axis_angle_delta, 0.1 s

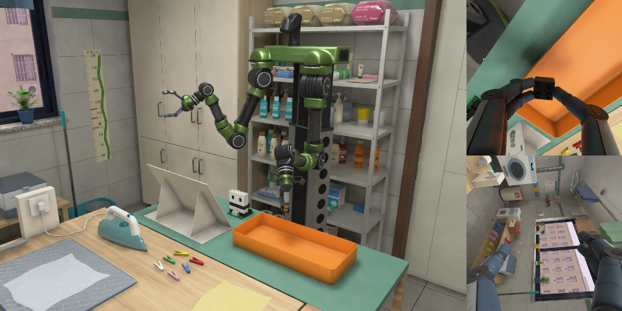R 609 -354 514, 97 -25 0, 0 0 100, 106, tips 0 -63 146, 12 61 147, -12 61 147. L 389 397 148, 0 1 -100, 55 84 0, 25, tips 0 20 144, 12 -22 146, -12 -22 146. Base. Camera 1385 1555 840, -51 -81 -29, -85 53 0

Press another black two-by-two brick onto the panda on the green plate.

right position: 0.0 0.0 0.0; gripper: 10.6; thumb: 0.0 0.0 0.0; index: 0.0 0.0 0.0; middle: 0.0 0.0 0.0
left position: 1.9 -7.9 0.9; rotation: -0.08 -0.03 -1.00 12.6; gripper: 1.0; thumb: 0.0 -2.8 -1.4; index: 0.0 2.5 -1.0; middle: 0.0 2.6 -1.1
base: 0.0 0.0 0.0
